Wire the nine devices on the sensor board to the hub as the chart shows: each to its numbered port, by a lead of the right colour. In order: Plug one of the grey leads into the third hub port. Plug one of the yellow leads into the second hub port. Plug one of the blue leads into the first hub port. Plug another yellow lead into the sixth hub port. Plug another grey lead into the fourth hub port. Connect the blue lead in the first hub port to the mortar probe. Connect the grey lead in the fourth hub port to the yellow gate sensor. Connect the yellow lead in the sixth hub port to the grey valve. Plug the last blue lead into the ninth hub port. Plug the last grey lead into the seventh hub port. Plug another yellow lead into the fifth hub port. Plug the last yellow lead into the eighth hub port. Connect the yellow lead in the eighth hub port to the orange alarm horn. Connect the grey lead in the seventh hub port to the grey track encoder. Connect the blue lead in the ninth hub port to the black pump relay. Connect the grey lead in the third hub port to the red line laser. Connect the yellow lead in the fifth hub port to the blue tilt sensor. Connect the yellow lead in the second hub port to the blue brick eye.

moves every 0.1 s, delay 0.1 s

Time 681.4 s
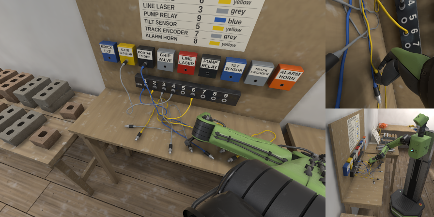C545 R555644358557581512483498598015t514526624i515568626m507544575r490540566e596600290 E466546

Rt516497501
hold
hold
Rt517497500
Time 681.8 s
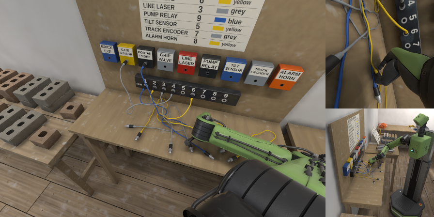C545 R555644358557581512483498598015t514526624i515568626m507544575r490540566e596600290 E466546

Rt507503501i500495500
Rt502504500
R502503501t501505500i500494500
Rt502506500i501494500
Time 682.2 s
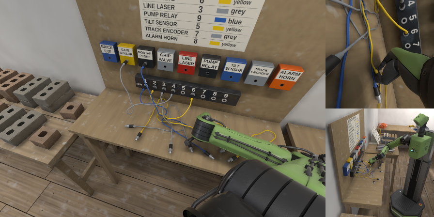C545 R555644358557582512483498599012t513527625i515565626m507544575r490540566e596600290 E466546

Rt502506500i501493500
Rt502506500i501493500
R503503500t502507499i501492499
Rt501502500i501490499
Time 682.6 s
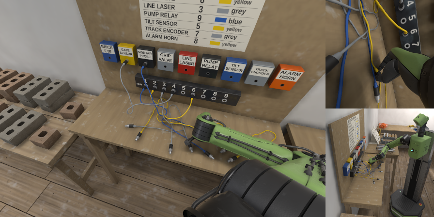C546 R555644358556582512483497598005t514532625i515561627m507544575r490540566e597600290 E466546

Rt502508497i502488496m500500499r500500499
Rt503519493i504478491m500500497r500500497
Rt504529488i506470485
Rt504529488i506469484m500500497r500500497
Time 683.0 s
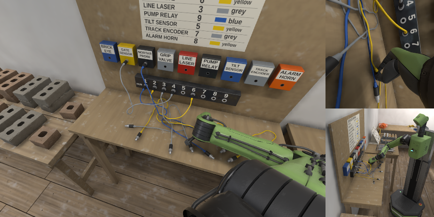C546 R555644358556582513483497598003t514534624i516559627m507544573r490540565e597599290 E466546

R502502498i506469485m500500497r500500497
R501498499500500499500m500500497r500500497
R501494499m500500497r500500497
R500489499501501498500t503524491i504475489m500500497r500501497
